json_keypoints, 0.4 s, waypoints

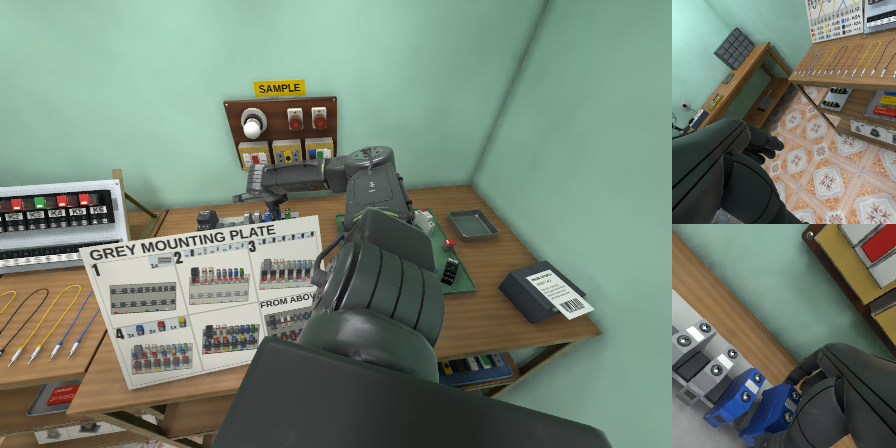R 421 -648 865, -10 -2 -99, 36 -93 -2, 30, tips 13 11 104, 12 69 105, 5 38 53, -9 35 47, -18 35 43. L 507 257 1162, 0 0 -100, -100 0 0, 81, tips 13 10 103, 18 -89 104, 3 -90 105, -11 -90 102, -24 -88 86. Base. Head -75 43. Camera 74 -81 1406, 19 -71 -68, -97 -26 0
{"right": {"points": [433.4, -644.9, 983.9, 411.9, -624.2, 865.0, 430.1, -670.9, 864.2], "thumb": [12.5, 10.5, 104.5], "index": [12.5, 68.8, 105.5], "middle": [5.1, 37.6, 53.0], "ring": [-8.7, 35.2, 47.4], "little": [-18.2, 34.6, 43.2]}, "left": {"points": [506.9, 256.6, 1281.7, 456.3, 256.7, 1161.8, 556.9, 256.7, 1161.6], "thumb": [12.6, 10.4, 103.3], "index": [17.7, -89.0, 104.3], "middle": [3.4, -89.5, 105.2], "ring": [-10.5, -90.1, 102.1], "little": [-23.7, -87.9, 85.7]}, "base": [0.0, 0.0, 0.000], "head": [-1.309, 0.751]}

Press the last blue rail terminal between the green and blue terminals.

{"right": {"points": [433.4, -644.9, 973.9, 414.5, -630.9, 854.9, 427.4, -664.1, 854.3], "thumb": [14.6, 39.3, 97.5], "index": [15.5, 40.4, 98.5], "middle": [5.1, 37.7, 52.9], "ring": [-9.0, 35.4, 47.0], "little": [-18.2, 35.5, 42.2]}, "left": {"points": [506.7, 256.6, 1281.7, 456.3, 256.7, 1161.7, 556.9, 256.7, 1161.6]}, "base": [0.2, -0.1, 0.001]}
